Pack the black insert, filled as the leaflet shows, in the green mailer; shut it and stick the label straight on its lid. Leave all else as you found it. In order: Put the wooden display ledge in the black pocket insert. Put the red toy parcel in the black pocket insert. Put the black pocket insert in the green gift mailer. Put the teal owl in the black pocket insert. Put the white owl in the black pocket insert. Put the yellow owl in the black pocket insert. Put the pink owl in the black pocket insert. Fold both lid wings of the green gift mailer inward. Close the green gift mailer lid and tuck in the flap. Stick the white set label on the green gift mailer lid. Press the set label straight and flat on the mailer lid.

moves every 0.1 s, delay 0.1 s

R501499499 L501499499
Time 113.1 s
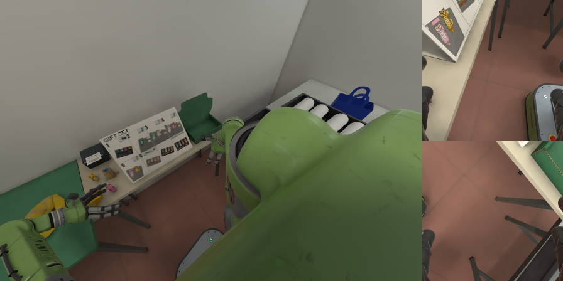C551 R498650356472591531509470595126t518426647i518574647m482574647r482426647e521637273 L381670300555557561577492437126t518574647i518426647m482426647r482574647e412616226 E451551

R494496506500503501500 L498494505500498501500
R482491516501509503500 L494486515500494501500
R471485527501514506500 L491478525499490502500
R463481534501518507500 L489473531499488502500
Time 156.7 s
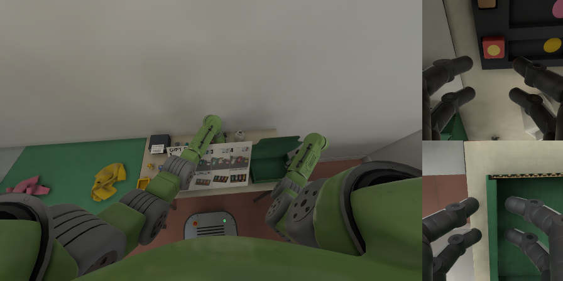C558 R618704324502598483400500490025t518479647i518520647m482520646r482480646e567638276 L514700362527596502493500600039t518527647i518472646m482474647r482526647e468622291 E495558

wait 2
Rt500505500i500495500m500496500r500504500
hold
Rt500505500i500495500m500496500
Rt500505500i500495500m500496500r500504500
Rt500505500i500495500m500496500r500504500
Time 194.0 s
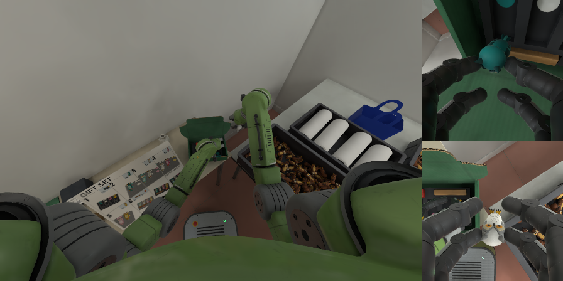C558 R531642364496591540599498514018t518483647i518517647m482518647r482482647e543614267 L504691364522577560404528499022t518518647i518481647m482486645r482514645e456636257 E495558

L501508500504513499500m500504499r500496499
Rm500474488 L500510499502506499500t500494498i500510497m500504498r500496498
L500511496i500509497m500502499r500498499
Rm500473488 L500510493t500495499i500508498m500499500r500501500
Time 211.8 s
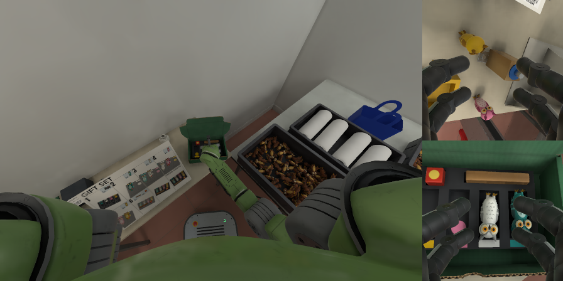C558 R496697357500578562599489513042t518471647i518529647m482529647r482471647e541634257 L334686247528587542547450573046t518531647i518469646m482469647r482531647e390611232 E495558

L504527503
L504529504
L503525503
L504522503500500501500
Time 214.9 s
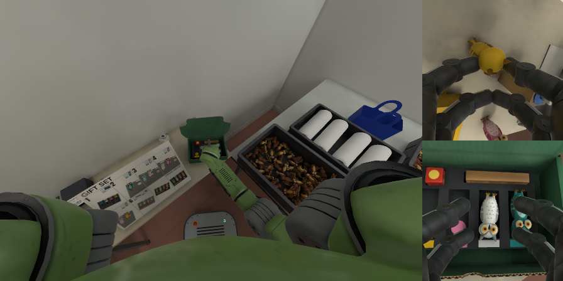C558 R496697357500578562599489513042t518471647i518529647m482529647r482471647e541634257 L335702249527587542547450573019t518517646i518481646m482494642r482506642e388617232 E495558

L502490499t500491497i500513496m500500501r500500501
L502477500t500493498i500510497m500497501r500503501
R505497502499499501500 L502465503499503503500t500495499i500507498m500495502r500505502e515498505
R511494506497497501500 L503457508497506507500t500496499i500506498m500494502r500506502
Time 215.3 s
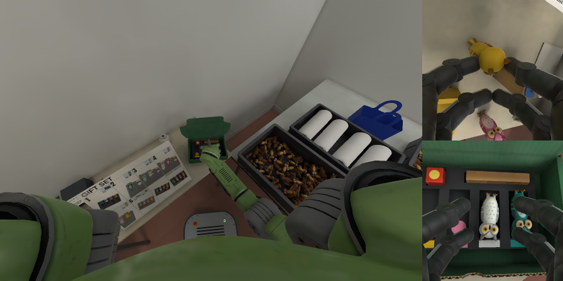C558 R496697358500578562599490513042t518471647i518529647m482529647r482471647e541634257 L336695250526587541549451572021t518518647i518481646m482492643r482508643e393617233 E495558

R515492509496495501500 L507453520496510511500t500496499i500505499m500494502r500506502
R517492511495494502500 L510452534496514513500t500497499i500504499
R517491511495494502500 L513454544496517513500i500503499m500497501r500503501
R515491511496494502500 L515457549497517512500i500504499
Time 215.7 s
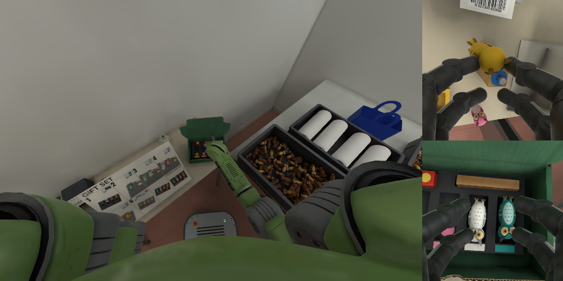C558 R502694362494582556597493522042t518471647i518529647m482529647r482471647e541632259 L338676262516594531569467564022t518518647i518480647m482486645r482514645e405616241 E495558

R514492509497494501500 L517462551498518511500t500496499i500506498m500501500r500499500
R514492507497495501500 L519465552498519511500t500495498i500508498m500502499r500498499
R514493506497496502500 L522467553499519511500
R514494505497496502500 L525469553499520511500i500506499r500499500
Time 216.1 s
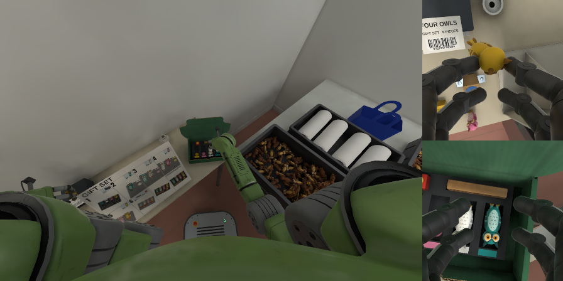C558 R507691365488585552596496529042t518471647i518529647m482529647r482471647e542631261 L345662283507597524588483545021t518518647i518480647m482487645r482513645e415614248 E495558

R515493505498495501500 L528471553499521511500i500507498
R515493505498495501500 L530472553498521511500t500494498i500509497m500502499r500498499e515499516
R515494504498495502500 L532474551498522511500e514500516
R514494503498496502500 L534476550498523511500t500495498m500501500e513499516
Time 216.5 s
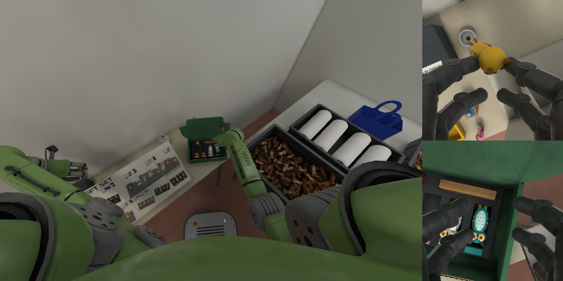C558 R513688367482586548593499536042t518471647i518529647m482529647r482471647e542630263 L356650305497598520599500517021t518517647i518481647m482488644r482512644e421613255 E495558

R514493503498496502500 L536477549498524510500t500494498m500501500e513498516
R515494503498495501500 L539479548498524511500i500510497m500502500r500498500e512499516
R516494503498495501500e501499505 L542482546498525511500e514501517
R515494504498495502500 L546484544497527511500i500509497m500501500r500499500
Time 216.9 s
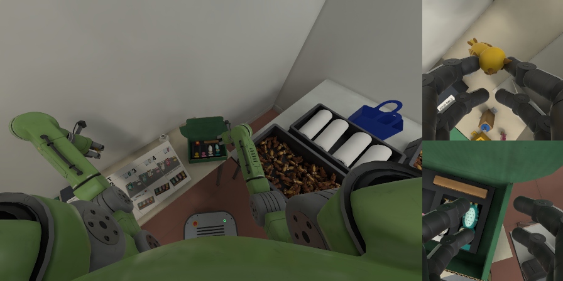C558 R518685369478587544591502542042t518471647i518529647m482529647r482471647e544629265 L372641325487597518597516482021t518518647i518481647m482490644r482510644e427612262 E495558

R515493504498495502500 L548486542496528512500t500495498i500508497m500499500r500501500
R515494503498495502500 L551489540496528512500t500496499i500506498m500497501r500503501
R514494503498495502500 L553494536496529512500t500497499i500505498m500496501r500504501
R514494504498494502500 L556496532495530513500t500496499i500506498m500498501r500502501
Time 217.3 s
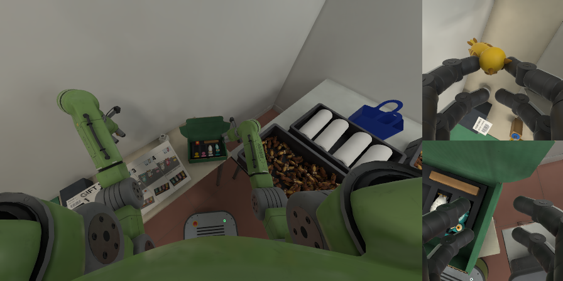C558 R524683370472587540587506549042t518471647i518529647m482529647r482471647e545627268 L392636342477596519577529444021t518518647i518481647m482488645r482512645e434612268 E495558

R513494504498494502500 L558500529494530513500t500495498i500507498
R512494504499494502500 L559504526494531513500t500493498i500509497m500503499r500497499
R511494505499494503500 L560509522493531514500
R510494505499494503500 L560512518493531514500
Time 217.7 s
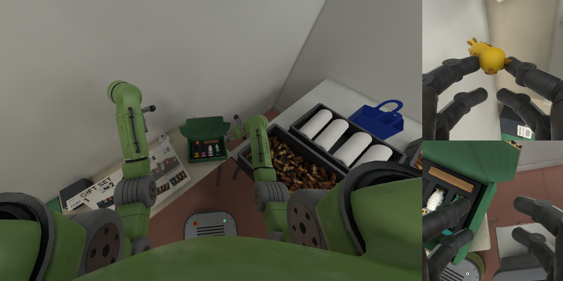C558 R528681373466587535582510556042t518471647i518529647m482529647r482471647e547626273 L416638354467592522538534414021t518517647i518481646m482489644r482511644e444616272 E495558

R509494506499493502500 L560517514493531514500t500495498i500508498m500499500r500501500
R507494507499493502500 L559522511492531515500t500496499i500506498m500498501r500502501
R506494508499493503500 L558527507492531516500t500497499i500505499m500496501r500504501
R505495508499493503500 L556532504491530516500r500503501
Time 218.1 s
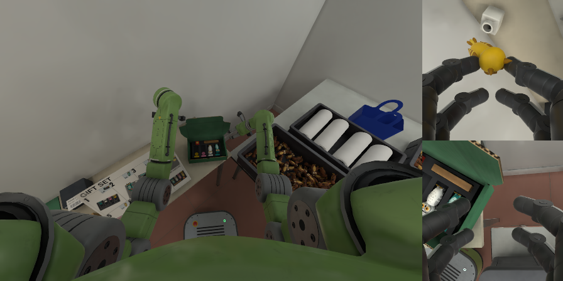C558 R531678376459586530576514564042t518471647i518529647m482529647r482471647e549624280 L440647360458587528490526404021t518518647i518481647m482488645r482512645e453621272 E495558

R504495508499492503500 L552537502491529516500i500504499m500497501r500503501
R503495508500492503500 L549542500491529516500i500506498m500499500r500501500
R502495508500492503500 L543547497491529517500t500495498i500508497m500502499r500498499
R502495508499492503500 L536552496491528518500t500494498i500509497m500504499r500496499
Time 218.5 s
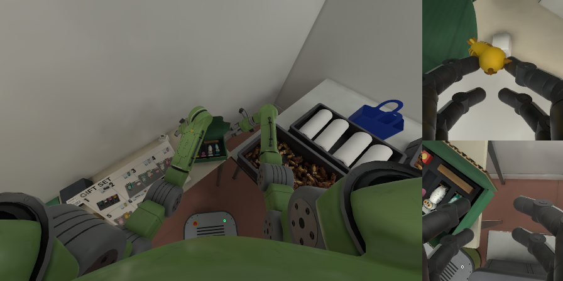C558 R532677379452584524567517572042t518471647i518529647m482529647r482471647e551621287 L461664361451580535447504415021t518518647i518481647m482486645r482514645e460627269 E495558

R502495507499491503500 L527555496491525517500t500493498i500510497m500505499r500496499
R502496506500491504500 L518556496492523516500t500491497i500512496m500506498r500494498
R502497504500494503500 L510548497494517512500t500493497i500510497m500502499r500498499
R501498501500497501500 L503538498497510507500t500495498i500508498m500498500r500501500
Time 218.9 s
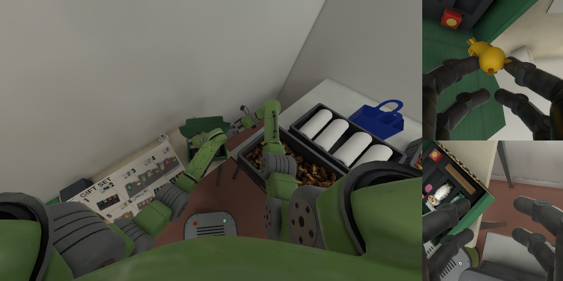C558 R533675382446582517557521579042t518471647i518529647m482529647r482471647e553617295 L469686360445572542425480437021t518517647i518481646m482491643r482509643e464632268 E495558

R500499499500498500500 L499522498499505502500t500496499i500506499m500496502r500504502
L498509498m500496502r500505502
Lt500496499i500506498r500503501
Lt500497499i500505499m500498501r500502501
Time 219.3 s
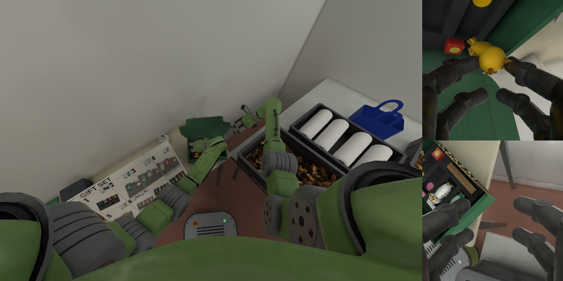C558 R534675382445582516556521580042t518471647i518529647m482529647r482471647e554617296 L470692360445571544423477441021t518518647i518480647m482487645r482513645e464634268 E495558

R499499499 Lm500497501r500502501
Li500504499r500502501
Lt500498499r500502500
R497498498 L498500498i500503499m500498500r500502500
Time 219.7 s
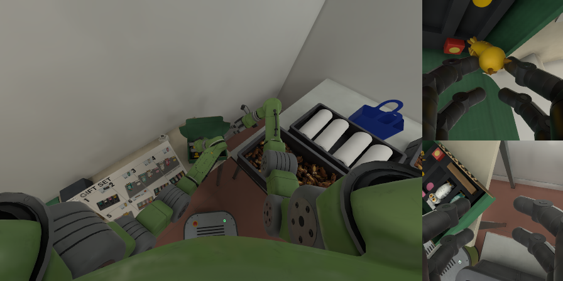C558 R534675382445582516556521580042t518471647i518529647m482529647r482471647e554617296 L469692360446572544423477441022t518518647i518480647m482485646r482515646e464634267 E495558

L497500498
Lt500497499i500504498m500499500
Lt500494498i500509497m500505498r500495498
Lt500491497i500513495m500509497r500491497
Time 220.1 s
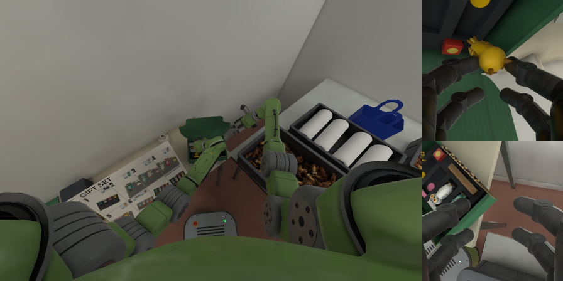C558 R533675382445582516556521580042t518471647i518529647m482529647r482471647e554617296 L469692360446572544423478441022t518518647i518481647m482484646r482515646e464634267 E495558

L500500500t500489496i500515495m500512496r500489496
L499505500m500508497
L498510500t500492497i500512496m500502499r500498499
L498514499500501500500t500494498i500509497m500497501r500503501
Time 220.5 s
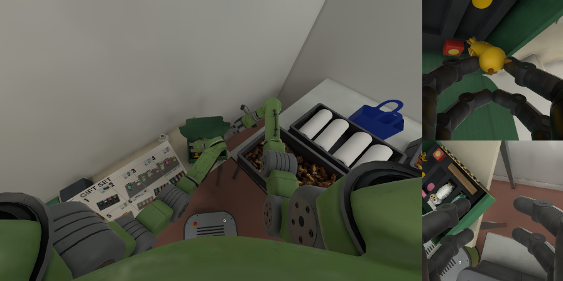C558 R533675382445582516556521580042t518471647i518529647m482529647r482471647e554617296 L469694360446572544423478441020t518517647i518481646m482493643r482507643e464634268 E495558

L499513497t500495499i500507498m500495502r500505502
L501509493t500496499i500506498m500494502r500506502
L502506489t500496499i500504499m500495502r500505502
L503505487t500497498m500496501r500504501
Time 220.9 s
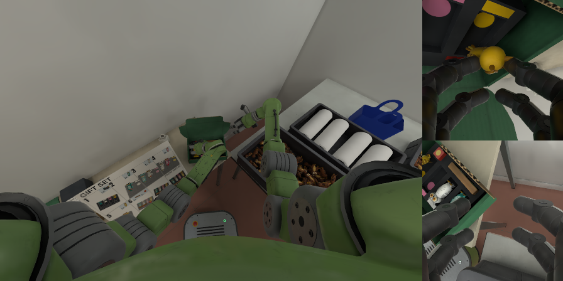C558 R533675382445582516556521580042t518471647i518529647m482529647r482471647e554617296 L469698358446572544422477441021t518518647i518481646m482488645r482512645e464635267 E495558

L503505488t500497499i500503499m500497501r500503501
L502502491t500498499m500497501
L501498496t500495498i500507498m500502499r500498499
L500497503t500491497i500512496m500508497r500492497
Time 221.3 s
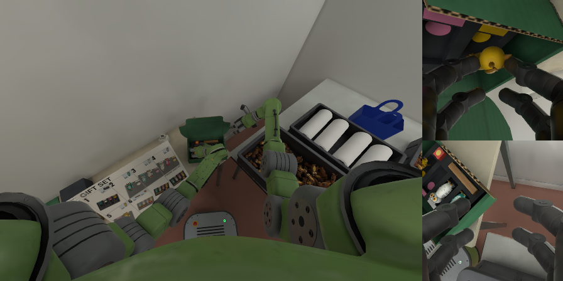C558 R533675382445582516556521580042t518471647i518529647m482529647r482471647e554617296 L471699355446572544422478441021t518518647i518481647m482485646r482515645e463636265 E495558

L499499508t500489496i500515495m500511496r500490496
L498503510t500489496i500517494m500510496r500490496
L499506507t500490497i500515495m500504499r500495499
L499509501t500492498i500511497m500499501r500501501
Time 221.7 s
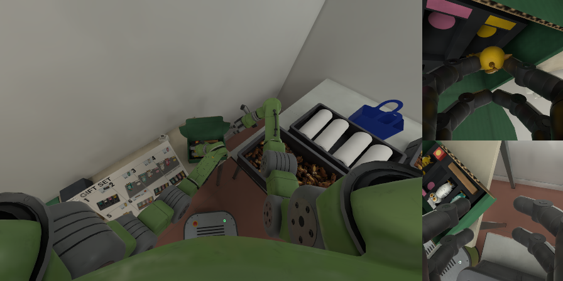C558 R533675382445582516556521580042t518471647i518529647m482529647r482471647e554617296 L470701359446572544422477441020t518517647i518482646m482493643r482507642e465635268 E495558

L499510496t500494498i500508498m500496502r500504502
L500506496t500498500r500503502
Lt500507502i500492503m500491503r500509503
L498501498t500508502i500491503
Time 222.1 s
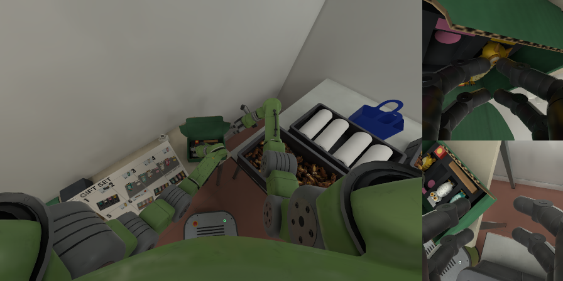C558 R533675382445582516556521580042t518471647i518529647m482529647r482471647e553617296 L471703358446572544422477441007t518511645i518489645m482489645r482511645e465635268 E495558

Lt500508502
Lt500503501i500496501
Lt500499500i500499500
L500499499t500499499m500498500r500502500
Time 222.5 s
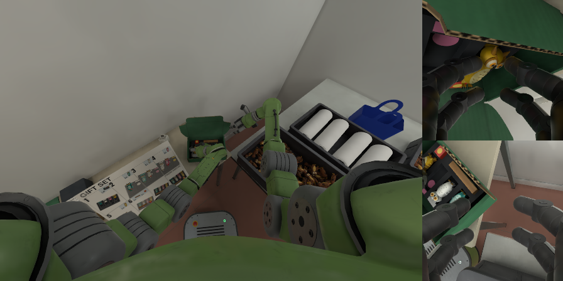C558 R533675382445582516556521580042t518471647i518529647m482529647r482471647e554617296 L470704358446572544422477441021t518518647i518482647m482484646r482516646e465635268 E495558

Lt500505499i500495499m500493500r500507500
Lt500508500i500493500m500492500r500508500
hold
hold
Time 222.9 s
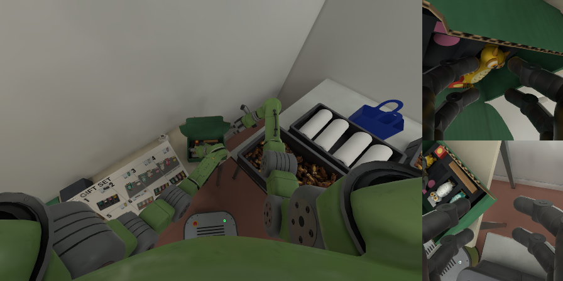C558 R533675382445582516556521580042t518471647i518529647m482529647r482471647e554617296 L471703358446572544422477441032t518524646i518477646m482477647r482523646e465635268 E495558

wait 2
Li500498500
hold
Li500497500
L498500499
hold
Li500498501
Li500498501
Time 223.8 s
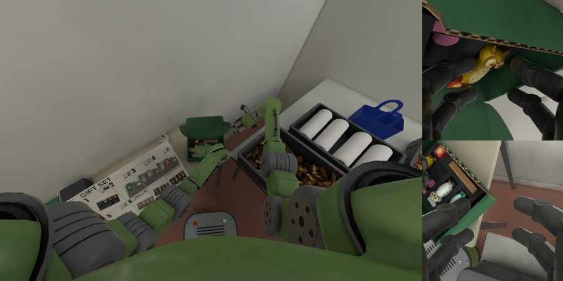C558 R533675382445582516556521580042t518471647i518529647m482529647r482471647e554617296 L470703358446572544422478441034t518525647i518475646m482475647r482525646e465635268 E495558

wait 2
L499492499
L499484498i500498501
L502478497i500500501
L504478496i500501500
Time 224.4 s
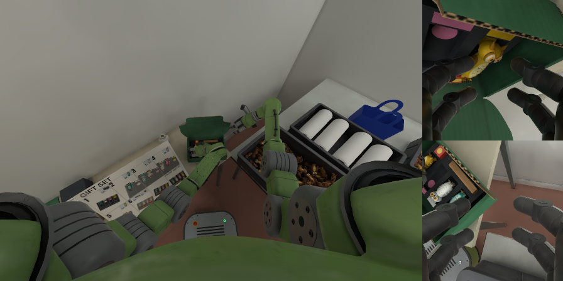C558 R533675382445582516556521580042t518471647i518529647m482529647r482471647e554617296 L470699357446572544422477441036t518525647i518473647m482475647r482525646e464635266 E495558

L503485497
hold
hold
hold
